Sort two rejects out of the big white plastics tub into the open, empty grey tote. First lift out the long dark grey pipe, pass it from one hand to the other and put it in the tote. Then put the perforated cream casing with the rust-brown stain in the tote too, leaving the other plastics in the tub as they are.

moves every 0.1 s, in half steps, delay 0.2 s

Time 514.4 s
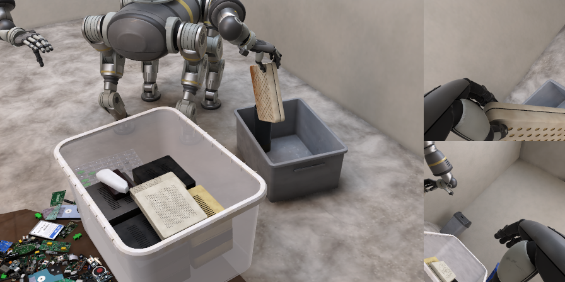C535 R361657609555569453555428459081t512489603i518589604m503590605r489590602l477585587e305581679 L544670602516598513406520472031t513474604i518431605m504431605r489430602l477432592e503614666

L502588501
L500598500499500497500e489516463
L500600500e490516455
L500598500e489518448
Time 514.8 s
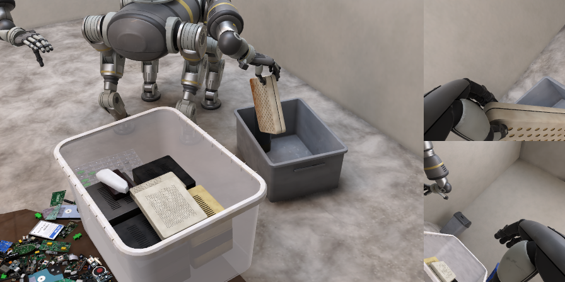C535 R361657609555569453555428459081t512489603i518589604m503590605r489590602l477585587e305581679 L545687602519598511407521470031t513474604i518431605m504431605r489430602l477432592e499618661

L500598500
L500596500
L498594499
L499582502
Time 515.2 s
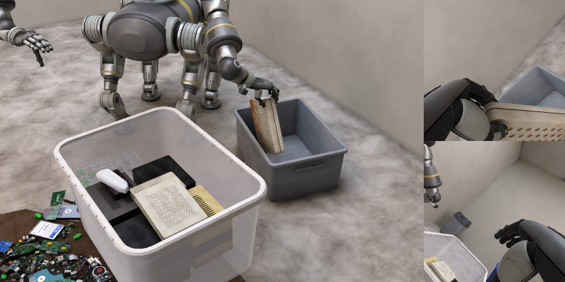C535 R361657609555569453555428459081t512489603i518589604m503590605r489590602l477585587e305581679 L545709602519598511407522470031t513474604i518431605m504431605r489430602l477432592e497621648

L501566503
L501550503
L499534502
L501516503e494488430
